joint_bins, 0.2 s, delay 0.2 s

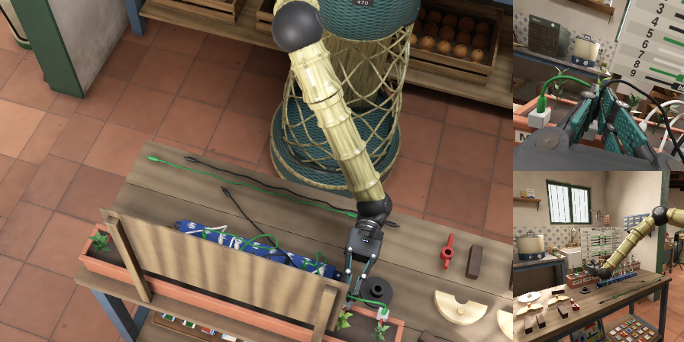R joints 107 -6 30 78 24 70 143, 1024 64 958, 99 -15 -4, -15 -99 0, 11. Torso joints 642. Base. Camera 1556 -59 2308, -51 -10 -85, -18 98 0

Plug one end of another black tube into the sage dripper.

128 128 128 128 128 128 128 0 128 128 128 128
